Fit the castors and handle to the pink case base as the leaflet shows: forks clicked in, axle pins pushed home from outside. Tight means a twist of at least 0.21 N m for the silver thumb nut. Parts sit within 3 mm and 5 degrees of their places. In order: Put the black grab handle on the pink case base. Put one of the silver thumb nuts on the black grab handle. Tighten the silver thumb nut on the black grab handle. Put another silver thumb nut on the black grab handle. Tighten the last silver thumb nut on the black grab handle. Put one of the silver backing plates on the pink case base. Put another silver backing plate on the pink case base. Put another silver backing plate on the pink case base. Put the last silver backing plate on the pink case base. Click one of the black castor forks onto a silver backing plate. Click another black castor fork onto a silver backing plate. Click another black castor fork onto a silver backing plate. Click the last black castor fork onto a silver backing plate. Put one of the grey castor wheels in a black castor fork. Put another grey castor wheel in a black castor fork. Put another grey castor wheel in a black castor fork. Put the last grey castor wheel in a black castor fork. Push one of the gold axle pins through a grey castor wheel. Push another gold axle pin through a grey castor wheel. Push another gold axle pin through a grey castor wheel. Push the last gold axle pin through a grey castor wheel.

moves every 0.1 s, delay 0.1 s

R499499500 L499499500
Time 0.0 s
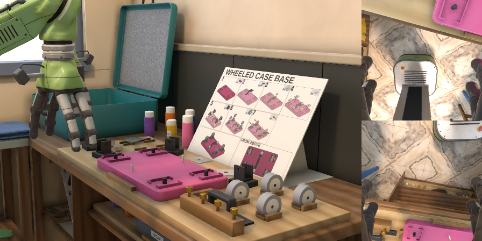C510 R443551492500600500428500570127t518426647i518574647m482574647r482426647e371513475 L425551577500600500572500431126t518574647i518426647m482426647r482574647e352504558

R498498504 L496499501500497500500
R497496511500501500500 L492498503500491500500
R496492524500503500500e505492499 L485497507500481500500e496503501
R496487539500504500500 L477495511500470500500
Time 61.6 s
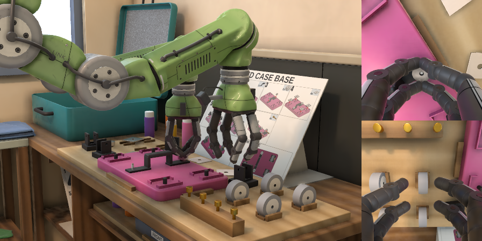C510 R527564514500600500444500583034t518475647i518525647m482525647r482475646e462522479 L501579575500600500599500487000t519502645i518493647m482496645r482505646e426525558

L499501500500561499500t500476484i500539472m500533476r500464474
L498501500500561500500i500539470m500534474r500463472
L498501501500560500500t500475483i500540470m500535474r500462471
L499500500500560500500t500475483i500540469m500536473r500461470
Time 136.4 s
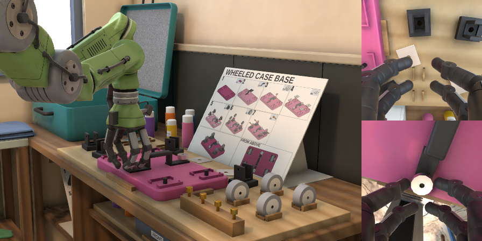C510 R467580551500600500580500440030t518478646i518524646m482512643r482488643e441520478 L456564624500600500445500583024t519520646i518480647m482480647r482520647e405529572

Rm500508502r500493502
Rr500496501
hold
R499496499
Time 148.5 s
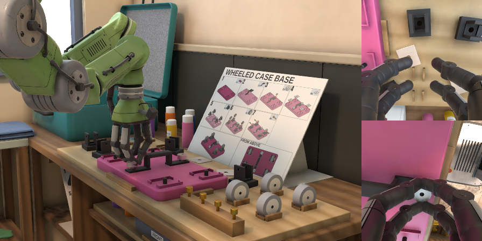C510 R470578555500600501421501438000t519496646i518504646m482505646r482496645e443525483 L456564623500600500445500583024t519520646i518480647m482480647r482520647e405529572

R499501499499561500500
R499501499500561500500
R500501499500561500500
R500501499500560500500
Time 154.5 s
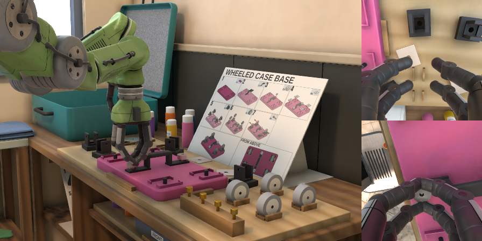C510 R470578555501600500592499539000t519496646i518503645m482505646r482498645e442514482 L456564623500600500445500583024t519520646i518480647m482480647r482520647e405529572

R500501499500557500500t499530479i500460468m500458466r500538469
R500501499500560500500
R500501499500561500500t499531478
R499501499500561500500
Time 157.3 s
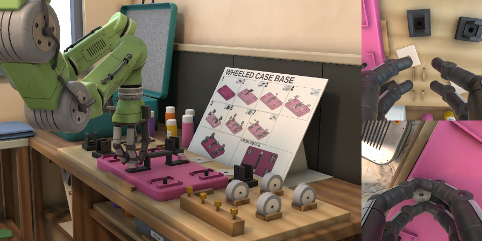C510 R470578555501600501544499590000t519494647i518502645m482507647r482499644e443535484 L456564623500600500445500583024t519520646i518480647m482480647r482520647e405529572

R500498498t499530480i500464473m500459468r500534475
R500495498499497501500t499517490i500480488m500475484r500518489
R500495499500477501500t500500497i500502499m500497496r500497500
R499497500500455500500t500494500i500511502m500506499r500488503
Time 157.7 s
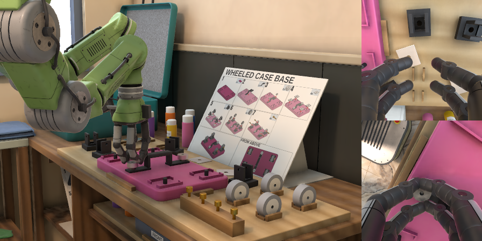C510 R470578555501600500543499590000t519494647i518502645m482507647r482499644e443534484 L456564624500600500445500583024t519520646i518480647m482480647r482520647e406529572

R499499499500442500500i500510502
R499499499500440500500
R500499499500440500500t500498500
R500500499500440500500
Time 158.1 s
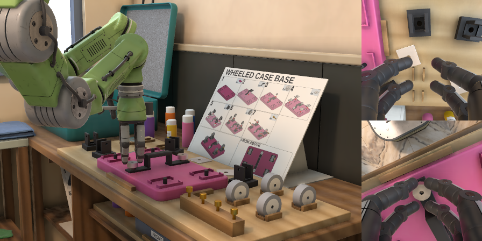C510 R470577555500600500481500598007t519488647i518511646m482512646r482489646e443532484 L456564624500600500445500583024t519520646i518480647m482480647r482520647e405529572

R500500499500440500500
R499499499500440500500
R499499499500440500500
R500499498500440500500
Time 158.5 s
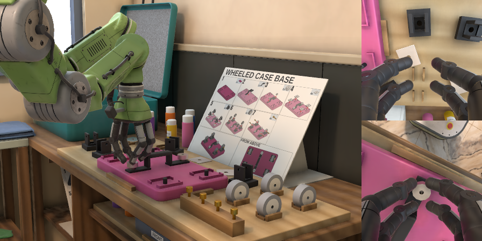C510 R470577555500600500409500541010t519487647i518513647m482513647r482487647e443530484 L456564624500600500445500583024t519520646i518480647m482480647r482520647e405529572

R500500498500440500500
R499500499500440500500
R499500499500440500500
R500499499501440500500
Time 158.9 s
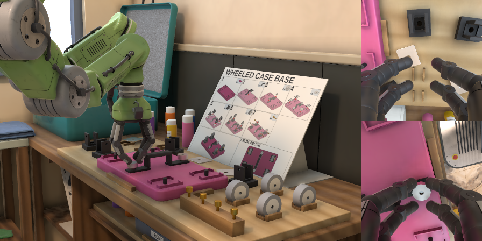C510 R470577555500600500409500458010t519487647i518513647m482513647r482487647e443527483 L456564623500600500445500583024t519520646i518480647m482480647r482520647e405529572

R500499499501440500500
R500499499500440500500
R499500499500440500500
R499499499501440500500
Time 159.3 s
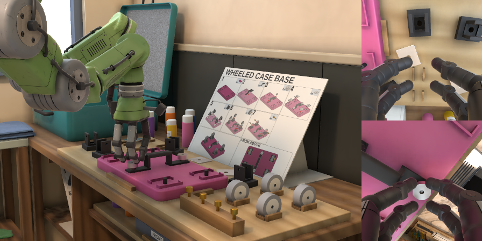C510 R470577555500600500473500404010t519487647i518513647m482513647r482487647e443524483 L456564624500600500445500583024t519520646i518480647m482480647r482520647e405529572

R499499499501440500500
R500499499500440500500
R500500499500440499500
R500500499500440500500
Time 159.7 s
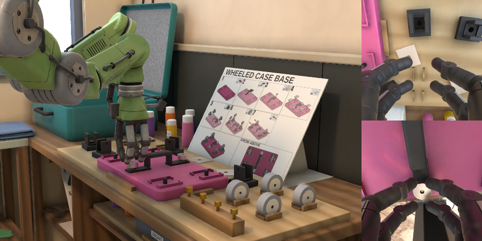C510 R470577555500600500556500417010t519487647i518513647m482513647r482487647e443521483 L456564623500600500445500583024t519520646i518480647m482480647r482520647e405529572

R499500499500440500500
R499500499500441500500
R500501499501449500500
R500503499501459500500
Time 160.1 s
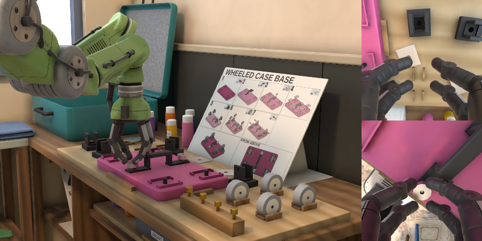C510 R470577555501600500599499487010t519487647i518513647m482513647r482487647e442518482 L456564624500600500445500583024t519520646i518480647m482480647r482520647e405529572

R500505498500464500500
R499505498499474500500
R500504499499487501500
R500501500i500503501
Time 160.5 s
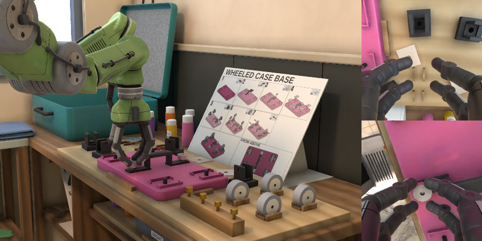C510 R470578554501600500593499538009t519487647i518511646m482513647r482487647e442516482 L456564623500600500445500583024t519520646i518480647m482480647r482520647e405529572

Re500492500
Ri500504501
Ri500504501
Rt500501500i500503501m500499500r500501500
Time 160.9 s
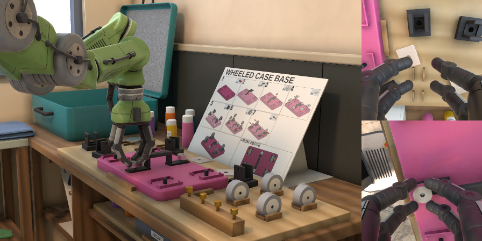C510 R470579555500600500591500541009t519487647i518511646m482513647r482487647e442513482 L456564624500600500445500583024t519520646i518480647m482480647r482520647e405529572

Rt500505500i500496501m500495500r500505500
Ri500496500
Rt500505500i500495500m500495500r500506500
Rt500505500i500494500m500494500r500501500
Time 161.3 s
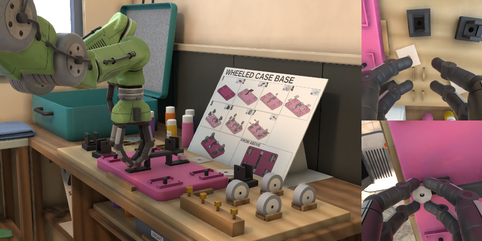C510 R470579555500600500591500540003t519491647i518509647m482510647r482490647e442513482 L456564624500600500445500583024t519520646i518480647m482480647r482520647e405529572

Rt500506497i500490495m500490495r500511495
Rt500517490i500473484m500474484r500527484
R499500499500515500500t500527481i500462470m500462471r500539471
R499500499500538500500t499529480i500460468m500460468r500539469
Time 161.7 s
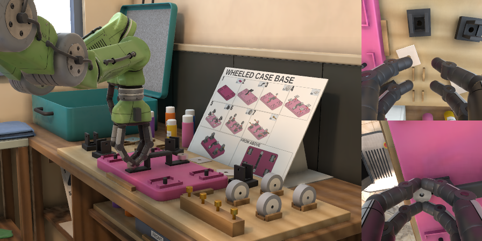C510 R470579555500600500592500539000t519495645i518505646m482506645r482495645e442513482 L456564624500600500445500583024t519520646i518480647m482480647r482520647e405529572

R499500499500554499500
R499500499500559499500
R500500499501560500500t500528481e500505500
R500500499501561500500
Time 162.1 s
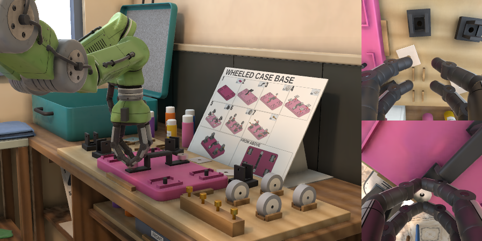C510 R470579555501600500594499466000t519495645i518505645m482506645r482497644e442516482 L456564623500600500445500583024t519520646i518480647m482480647r482520647e405529572

R500500499500560500500
R499500499500560500500
R499500499500560500500
R499500499500561500500
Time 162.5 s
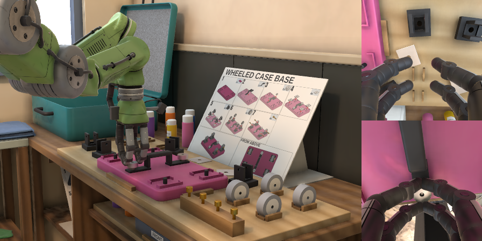C510 R470579555500600500545500411000t519495645i518505645m482506645r482497644e442518482 L456564623500600500445500583024t519520646i518480647m482480647r482520647e405529572

R499500499500561500500
R499500499500560500500
R499500499500560500500
R499500499500560500500
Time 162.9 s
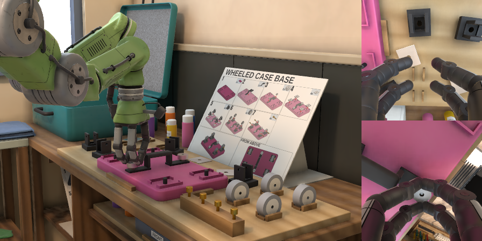C510 R470579555500600500452500412000t519495645i518504645m482506645r482496644e442522482 L456564623500600500445500583024t519520646i518480647m482480647r482520647e405529572

R499500499500560500500
R500500499500560500500
R500500499500560500500
R499500499500560500500
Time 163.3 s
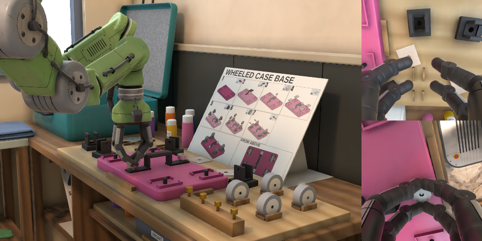C510 R470579555500600500402500479000t519495645i518504645m482506645r482497644e443525483 L456564623500600500445500583024t519520646i518480647m482480647r482520647e405529572

R499500499500560500500
R500501499500560500500e501504501
R500501499500560500500
R500500499500561500500
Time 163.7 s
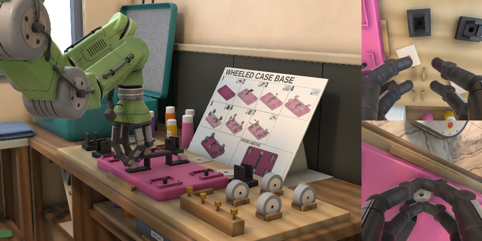C510 R470579555500600500420500560000t519495645i518504645m482506645r482497644e443528483 L456564623500600500445500583024t519520646i518480647m482480647r482520647e405529572

R499501499500560500500
R500501499500560500500
R500501498500560500500
R499501499501560500500
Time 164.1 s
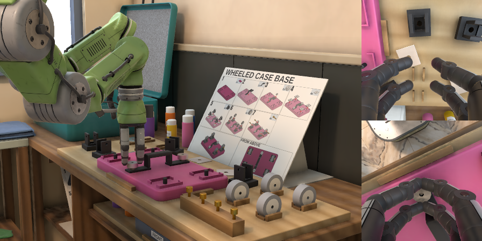C510 R470579555500600500494500600000t519495645i518504645m482506645r482497644e443530484 L456564623500600500445500583024t519520646i518480647m482480647r482520647e405529572

R499501499501545500500
R500501499500522500500
hold
R500501499500501501500
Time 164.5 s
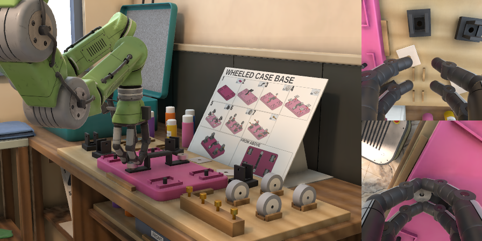C510 R470579555501600500544499590000t519496645i518505645m482505645r482496644e443533484 L456564623500600500445500583024t519520646i518480647m482480647r482520647e405529572

R500501499500500501500
hold
R500499499t499524484i500465474m500464474r500534475
R500495499t499511493i500481489m500481489r500517490
R500494499500485501500t500496500i500502499m500501499r500497500
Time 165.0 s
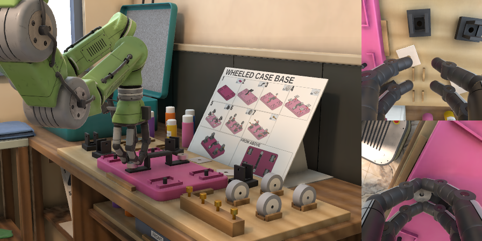C510 R470579555501600500544499590000t519495645i518505645m482506645r482496644e443533484 L456564623500600500445500583024t519520646i518480647m482480647r482520647e405529572

R500496499500462500500t500492501i500508501m500507501r500491502
R499499499500445500500t500494502
R499499499500440500500i500506502
R499499499500440500500
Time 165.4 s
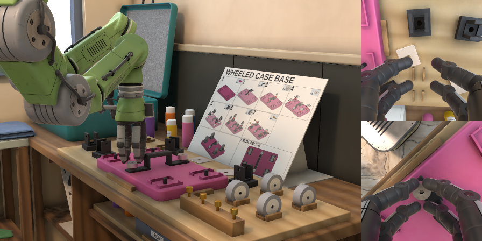C510 R470577555500600500512500599004t519490645i518509645m482509646r482491645e443531484 L456564624500600500445500583024t519520646i518480647m482480647r482520647e405529572

R500499499500440500500
R500500499500440500500
R500500499500440500500
R499500499500440499500
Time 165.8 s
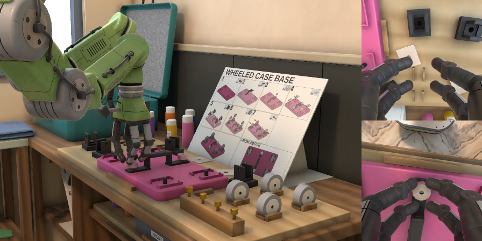C510 R470577555500600500425500566010t518487647i518513647m482512646r482488646e443528483 L456564624500600500445500583024t519520646i518480647m482480647r482520647e405529572

R499499499500440499500
R499499499500440500500
R500500499500440500500
R500499499500440500500
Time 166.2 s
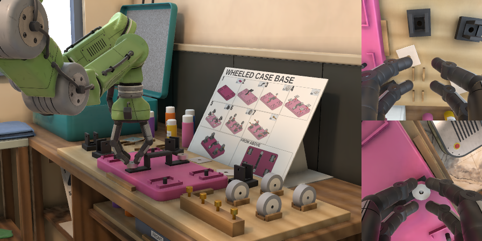C510 R470577555500600500401500486010t518487647i518513647m482512646r482488646e443526483 L456564623500600500445500583024t519520646i518480647m482480647r482520647e405529572

R500499499500440500500
R500499499500440500500
R499500499500440500500
R499500498500440500500
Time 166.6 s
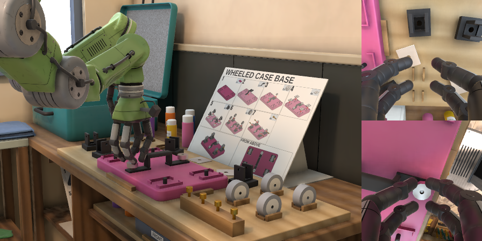C510 R470577555500600500446500416010t518487647i518513647m482512646r482487646e443523483 L456564624500600500445500583024t519520646i518480647m482480647r482520647e405529572

R500499499500440500500
R500499499500440500500
R499499499501440500500
R499500499501440500500
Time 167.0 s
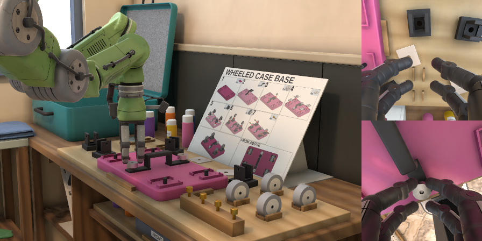C510 R470577555500600500518499402010t518487647i518513647m482512646r482487646e443520483 L456564623500600500445500583024t519520646i518480647m482480647r482520647e405529572

R500500499500440500500
R500499499500440500500
R500499499500440500500
R499502498500440500500
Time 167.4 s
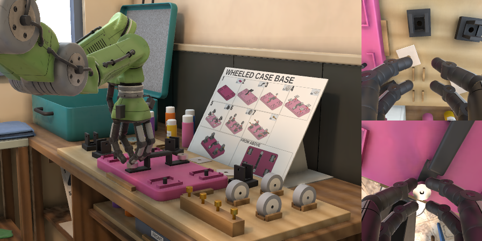C510 R470577555500600500586500449010t518487647i518513647m482512646r482487646e442517482 L456564623500600500445500583024t519520646i518480647m482480647r482520647e405529572

R499505499500440500500
R499506499500455500500
R500505499500477500500
Ri500503501
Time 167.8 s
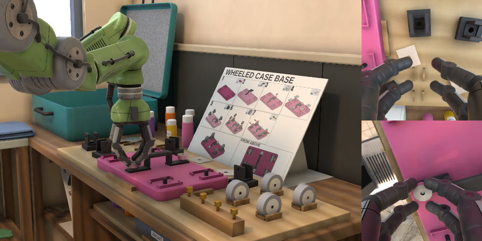C510 R469579554501600500594499535008t518487647i518511646m482512646r482487646e442514482 L456564623500600500445500583024t519520646i518480647m482480647r482520647e405529572

hold
Rt500501500i500502501
Rt500506500i500497501m500496501r500504501e502488503
Ri500496500r500504500e502488503
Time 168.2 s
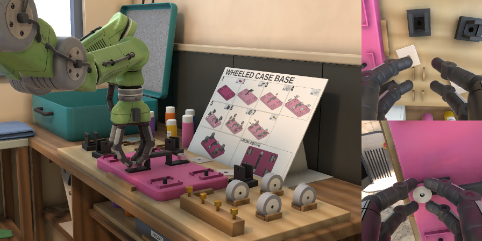C510 R470579555501600500591499541008t518488647i518511646m482512646r482487646e442514482 L456564624500600500445500583024t519520646i518480647m482480647r482520647e405529572

Rt500506500i500495500m500495500r500505500
Rt500504500i500495500m500494500r500506500
Rt500502499i500498499m500497499r500502499
Rt500516492i500479489m500478489r500521489
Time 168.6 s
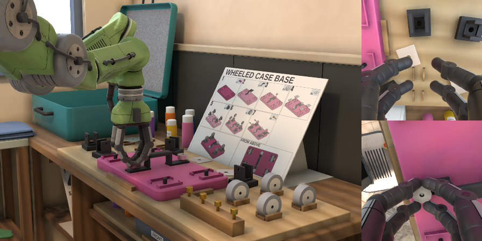C510 R470579555500600500591499540000t519493648i518508647m482508647r482492647e442513482 L456564624500600500445500583024t519520646i518480647m482480647r482520647e405529572

R500500499500515500500t500525485i500466478m500466478r500532479
R500499499500538500500t500525485i500466478m500466478r500531480
R500499499500554500500i500470480m500469479r500527482
R499500499500560500500t499525484i500467477m500465475r500531479
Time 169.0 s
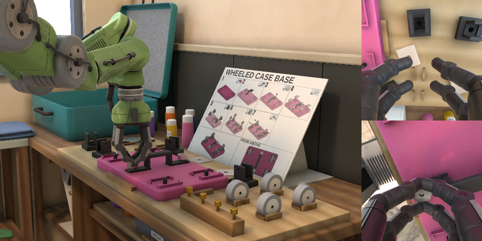C510 R470579555500600500598500518000t519497646i518503645m482505646r482498644e442514482 L456564623500600500445500583024t519520646i518480647m482480647r482520647e405529572

R500500499501560500500t499528481i500463472m500461470r500534475
R500500499501560500500t499530478i500461468m500458465r500537470
R499500499500561500500
R499500499500560500500
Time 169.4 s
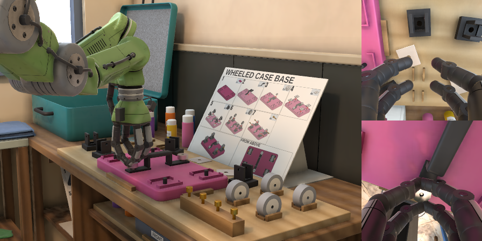C510 R470579555500600500578500437000t519496646i518503645m482506647r482498644e442518482 L456564623500600500445500583024t519520646i518480647m482480647r482520647e405529572

R499501499500560500500r500537471
R500501499500560500500
R499501499500560500500
R499501499500560500500
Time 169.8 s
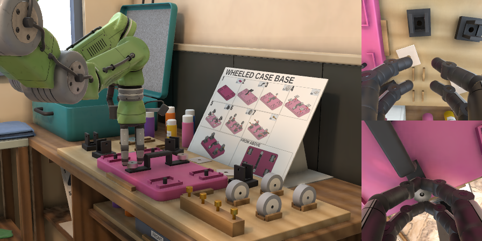C510 R470579555500600500504500400000t519495646i518503645m482506647r482498644e442521482 L456564623500600500445500583024t519520646i518480647m482480647r482520647e405529572

R499501499500561500500
R500501499500561500500
R499501499500560500500
R499501499500560500500
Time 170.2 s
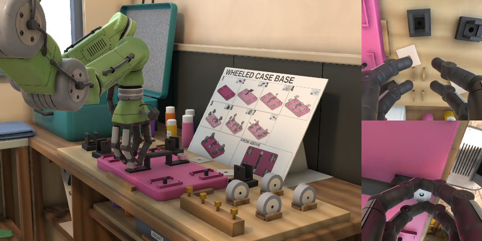C510 R470579555501600500426501432000t519495647i518503645m482506647r482498644e442525483 L456564623500600500445500583024t519520646i518480647m482480647r482520647e405529572

R500501499500560501500
R500501499500560501500
R500501499500560500500
R499501499500560500500
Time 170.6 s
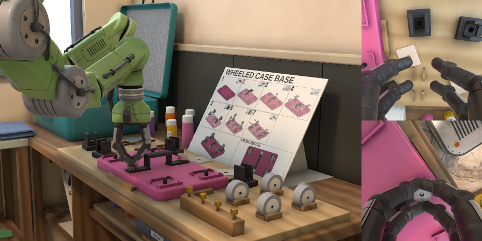C510 R470579555500600500401500511000t519495647i518503645m482506647r482498644e443528483 L456564623500600500445500583024t519520646i518480647m482480647r482520647e405529572

R500501499500560500500t499533477i500461469
R500501499500560500500
R500501498500560500500
R500501498500561500500
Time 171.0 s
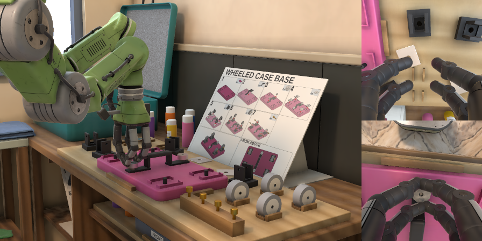C510 R470579555500600500443500582000t519494647i518502644m482507647r482499643e443531484 L456564623500600500445500583024t519520646i518480647m482480647r482520647e405529572

R500501498500561500500
R499501498500561500500
R499501498500546500500i500464471r500533473
R500501498500523500500r500534472
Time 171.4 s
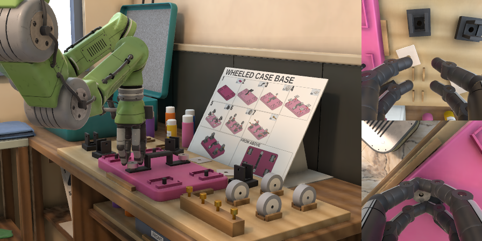C510 R470579555501600501525499597000t519495647i518500643m482506647r482501643e443533484 L456564624500600500445500583024t519520646i518480647m482480647r482520647e405529572

Re501490500
hold
Rm500457465
hold
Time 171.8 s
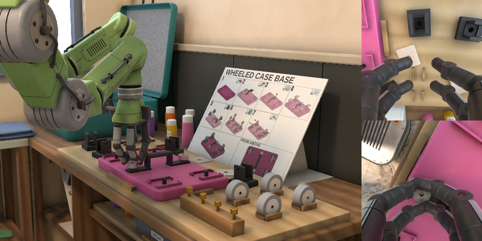C510 R470579555501600501544499590000t519494647i518500643m482507647r482501643e443533484 L456564623500600500445500583024t519520646i518480647m482480647r482520647e405529572

R500501499t499529480i500469477m500462471r500529478
R500498499t499509492i500491493m500483488r500507494
R500494499t499488498i500517502m500510498r500482502
R500490500500498501500t500482499i500527504m500519499r500474504
R499489499500488501500t500484501m500519501r500476505
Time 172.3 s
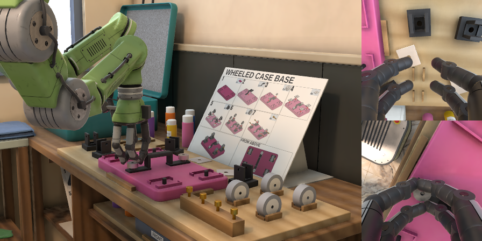C510 R470578554501600500544499590000t519490646i518501641m482509646r482497642e443533484 L456564624500600500445500583024t519520646i518480647m482480647r482520647e406529572

R499491498500474500500i500514502m500513501
R499494497500461500500m500505501r500495501
R499497498500453500500t499500500r500499500
R499499498500450500500t500501500m500500501
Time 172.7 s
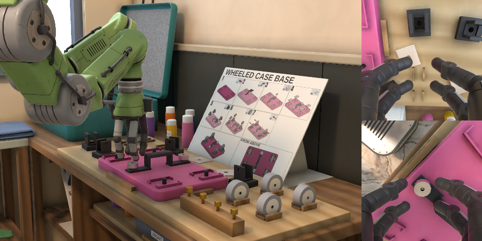C510 R470574554500600500513500599036t519474647i518525646m482526646r482474647e443531484 L456564624500600500445500583024t519520646i518480647m482480647r482520647e405529572

R499499498500450500500m500499500
R499499497500450500500i500499500
R499498497500449499500t500501500m500498499r500501500
R499499497500449499500
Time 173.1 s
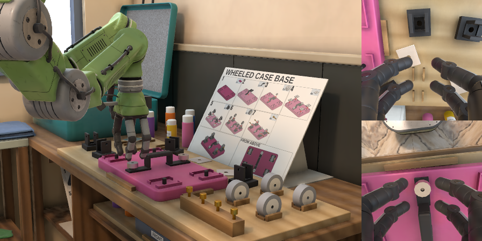C510 R469574554500600500445500583035t519475647i518526646m482526647r482474646e443528483 L456564624500600500445500583024t519520646i518480647m482480647r482520647e405529572

R499499498500450500500m500499500
R499499497500450500500
R499498498500450500500
R499499497500449500500
